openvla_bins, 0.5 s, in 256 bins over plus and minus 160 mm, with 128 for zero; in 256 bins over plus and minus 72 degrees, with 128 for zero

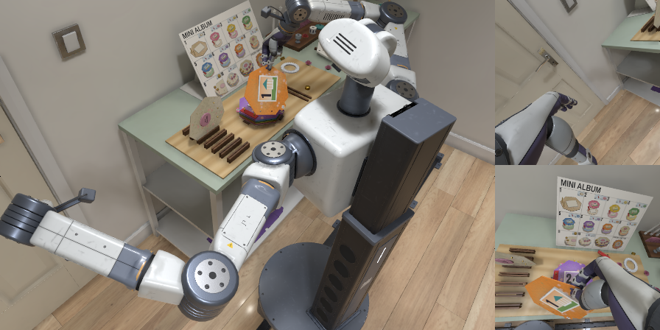R 75 -347 1286, -12 93 35, -44 -36 82, 0, tips 15 42 123, 23 52 126, 7 52 125, -10 42 56, -22 42 51. L -420 158 813, -1 69 72, 58 59 -55, 96, tips 15 12 123, 21 -106 124, 4 -106 125, -13 -107 122, -28 -104 102. Base. Camera 925, 1 -69 -72

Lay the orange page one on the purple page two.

136 127 160 98 145 142 0 128 128 128 128 128 128 128 128 128 128 128 128 128 128 128 128 128 128 128 128 128 255 128 128 128 128 128 128 128 128 128 128 128 128 128 128 128 128 128 128
